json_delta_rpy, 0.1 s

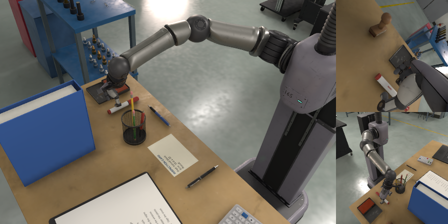R 577 -436 46, 0 24 -97, 0 -97 -24, 32, tips 13 9 91, 13 70 91, 5 36 62, -9 34 56. Camera 944 318 844, -45 -54 -71, -79 62 3

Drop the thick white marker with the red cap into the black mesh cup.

{"arm": {"position": {"x": -0.2, "y": -0.5, "z": -4.5}, "grip": 0.36, "thumb": {"thumb_x": 0.0, "thumb_y": 3.4, "thumb_z": -0.3}, "index": {"index_x": 0.2, "index_y": -2.5, "index_z": 0.0}}}
